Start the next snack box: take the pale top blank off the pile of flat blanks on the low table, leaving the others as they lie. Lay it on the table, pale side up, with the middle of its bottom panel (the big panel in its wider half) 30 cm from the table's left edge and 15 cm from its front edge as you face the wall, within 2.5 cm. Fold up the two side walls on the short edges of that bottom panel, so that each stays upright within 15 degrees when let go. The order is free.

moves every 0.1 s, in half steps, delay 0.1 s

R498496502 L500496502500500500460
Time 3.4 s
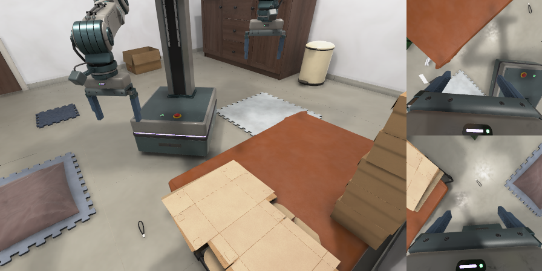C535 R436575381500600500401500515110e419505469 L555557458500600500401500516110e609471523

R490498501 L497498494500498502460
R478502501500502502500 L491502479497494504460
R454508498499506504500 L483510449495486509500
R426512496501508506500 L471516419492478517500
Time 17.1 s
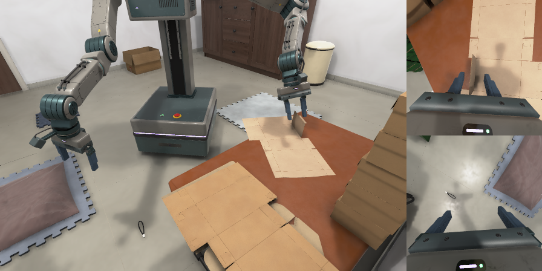C535 R391617381487599503406486531110e397545468 L589607431520591463402520497046e605518529

L459454505512492469500
L443470506516488460500
L435482505519486452500
L425492504521484450500
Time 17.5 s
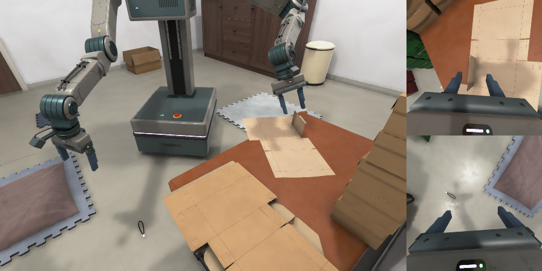C535 R391617381487599503406486531110e397545468 L583601432536588470407536495076e595539530

L415500505523484449500
L402510505523484451500
L392522508521484452500
L384532506520484456500
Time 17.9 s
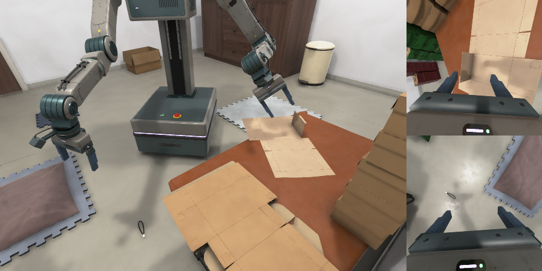C535 R391617381487599503406486531110e397545468 L570602432562577484421561494077e557572527

L378538506518486458500
L380542504518488460500
L389544503517490462500
L411546502514492468500
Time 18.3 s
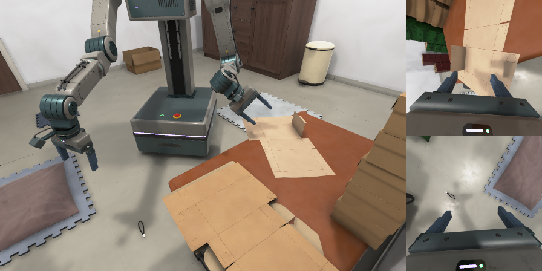C535 R391617381487599503406486531110e397545468 L551609433579562497438579495077e519584523

L443550502509496477500
L475552503506498485500
R500496502 L500544502
L508532501
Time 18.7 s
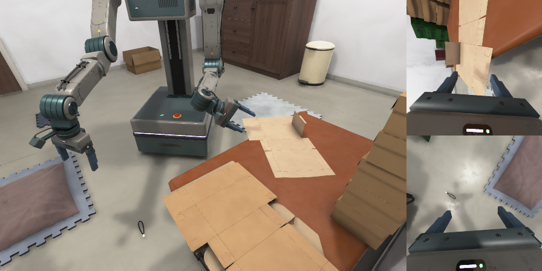C535 R391617381487599503406486531110e397545468 L542617434586550503450586498077e508584521

hold
hold
L502500502
hold
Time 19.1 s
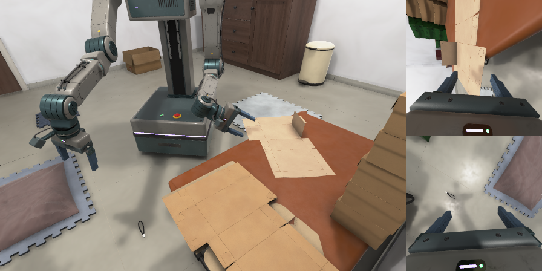C535 R391617381487599503406486531110e397545468 L543620434587550503450587499077e509584521

hold
L510498501
L520498503
L532500502
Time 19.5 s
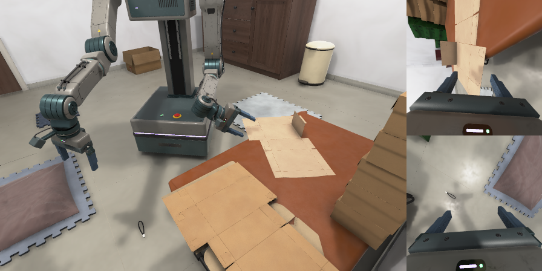C535 R391617381487599503406486531110e397545468 L543621434587550503450587499077e510584521

L540500503498502500500
L538502503
L534500505
L522500503
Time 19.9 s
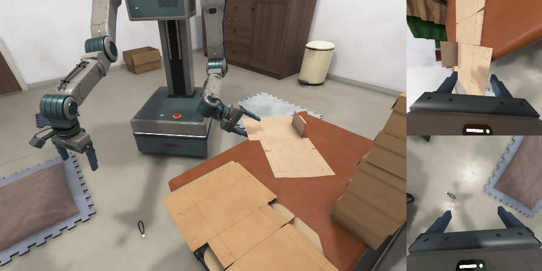C535 R391617381487599503406486531110e397545468 L550621434587550502450587498077e516584522

L512496502500500500460
L506492501500500500460
L502488500500500500460
hold
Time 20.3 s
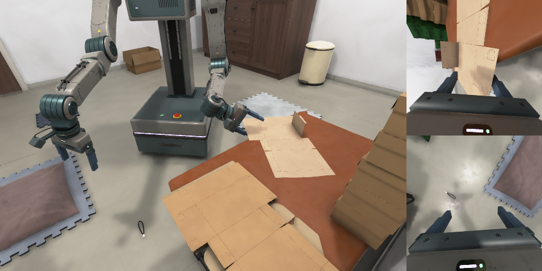C535 R391617381487599503406486531110e397545468 L552621434587550502450587498077e517584522

L500492502500500500460
L500494502500500500467
L500496502500500500463
hold
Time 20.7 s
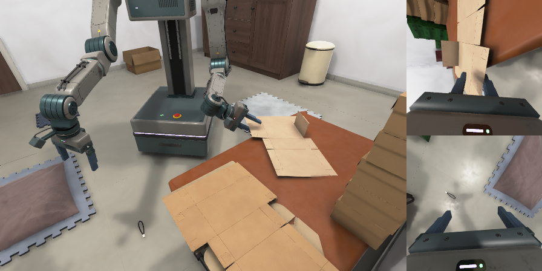C535 R391617381487599503406486531110e397545468 L552620434587550502450587499037e517584522

hold
hold
hold
hold
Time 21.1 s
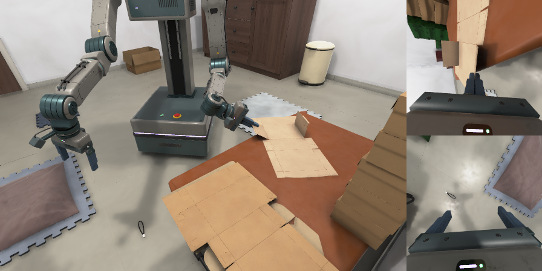C535 R391617381487599503406486531110e397545468 L552620434587550502450587499000e517584522

L503496496499498508500
L506494489500498516500
L513488478498494530500
L521484466496490544500
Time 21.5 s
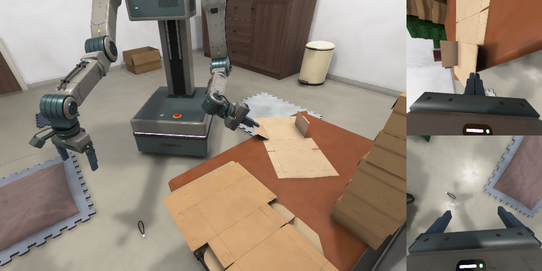C535 R391617381487599503406486531110e397545468 L553619433583556503444583498000e520583521

L527482453494484558500
L528480445491478563500
L522480440489468565500
L519484438488460561500
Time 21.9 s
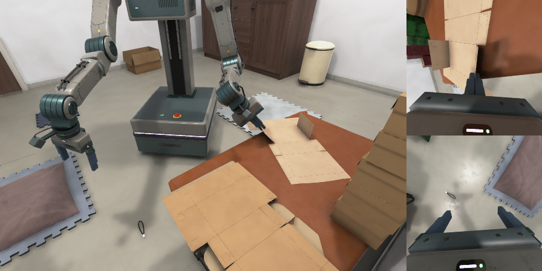C535 R391617381487599503406486531110e397545468 L557617425559580509421560487000e537578509

L512486439484450556500
L506488442483442548500
L501490446480436542500
L499492449479432536500
